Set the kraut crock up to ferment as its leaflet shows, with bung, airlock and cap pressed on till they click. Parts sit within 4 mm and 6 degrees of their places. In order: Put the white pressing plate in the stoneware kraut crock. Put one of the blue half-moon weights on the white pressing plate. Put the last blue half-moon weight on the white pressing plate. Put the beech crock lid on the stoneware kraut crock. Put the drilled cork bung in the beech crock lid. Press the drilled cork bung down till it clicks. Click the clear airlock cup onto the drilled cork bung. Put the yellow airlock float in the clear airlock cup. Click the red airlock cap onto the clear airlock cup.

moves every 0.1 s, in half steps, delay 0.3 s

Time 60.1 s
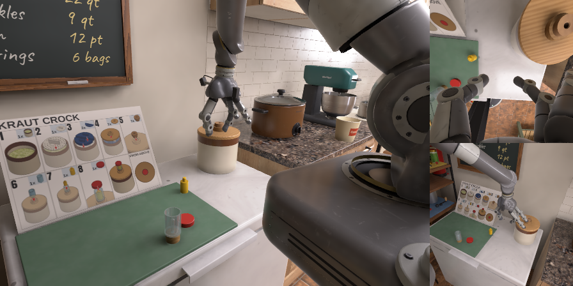C520 R506566463493599509569498572052t500461676i530625657m500536678r470625657e514445373

R471518373503466506500
R472518375503466506500
R472518375501466507500
R471518373501466507500
R471520379501466507500
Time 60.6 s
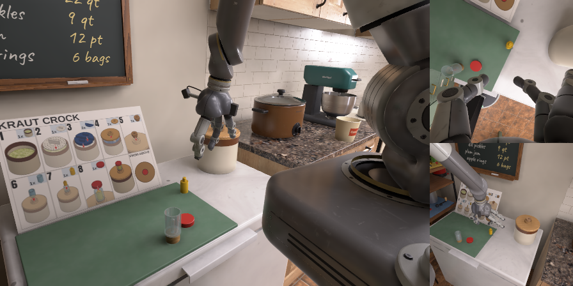C520 R497571428485598510541497591052t500461676i530625657m500536678r470625657e525431355

R472530397500472506500
R474540423498478504500
R478544457497488503500
R486540485499496501500
R494524497
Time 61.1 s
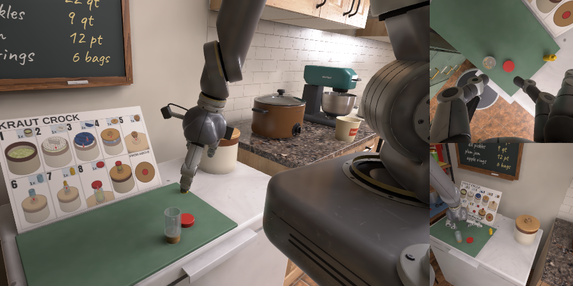C520 R489577395476597507511496599052t500461676i530625657m500536678r470625657e535426348

R499506499499500501500
R500498500
hold
hold
hold
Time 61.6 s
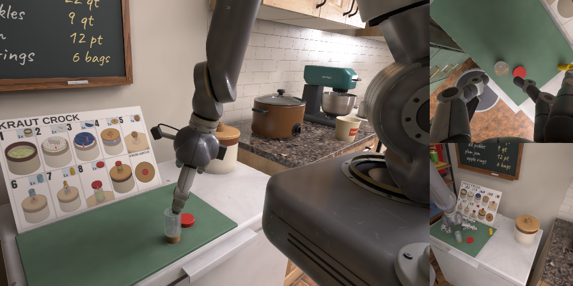C520 R485585388475597505505496600052t500461676i530625657m500536678r470625657e530429353

hold
R496518501e485510514
R491536503e475520535
R490548504499500501500e469528546
R489550503e457534536
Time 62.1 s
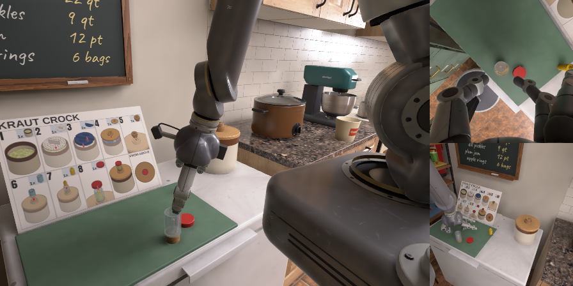C520 R485585389475597505505496600052t500461676i530625657m500536678r470625657e530428353

R490550501501498501500e444536517
R487548501
R489540503
R493528504
R497514503
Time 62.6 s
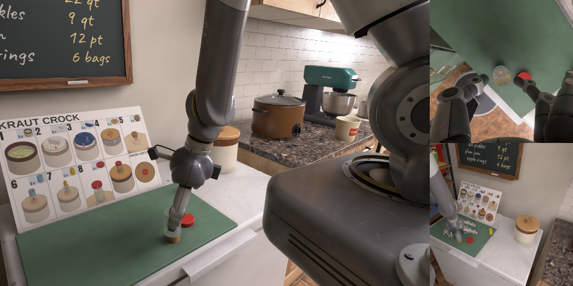C520 R482599389474597504504497600052t500461676i530625657m500536678r470625657e519437362

R499504501
hold
hold
hold
Rt500505500m500495500
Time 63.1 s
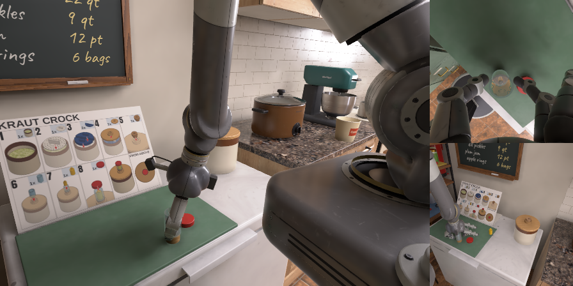C520 R481604390474596504504497600052t500461676i530625657m500536678r470625657e511443362

hold
Rt500505500
Rt500505500m500496500
Rt500505500m500496500
Rt500501500m500496500
R500500500t500501500m500499500
Rt500514496i500497502m500480494r500496504
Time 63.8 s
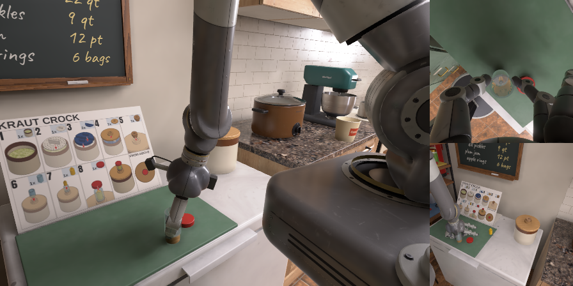C520 R481604390474596504504496600040t500467676i530625657m500531678r470625657e511443362

Rt500526490i500494505m500463484r500493506
Rt500533486i500493506m500453476r500493506
R500494500i500492506r500492506
R500478500t500532487i500492506m500453476r500492506
R500460500i500492506r500492506
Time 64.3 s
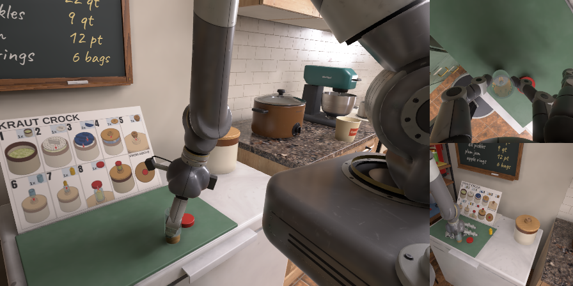C520 R481604390474596504504497600035t500469675i530621660m500528677r470620661e510443362

R503452506500502500500i500492505r500492505
R504452513500504500500i500492505r500492505e548468493
R504454516500504500500i500492505r500492505e529472467
R508452534499510499500i500492505r500492505e517480459
R517450567499522499500i500492504e512486469
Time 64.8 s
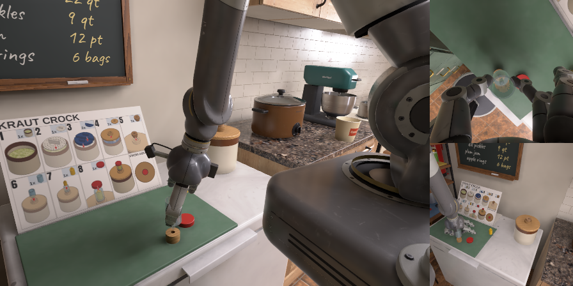C520 R481595390474596505505496600034t500470675i530609669m500528677r470608669e520437363

R524450598500530500500e508492482
R525452611500532500500
R525452611500532500500i500497501
R527452612501534499500
R527452612501534499500
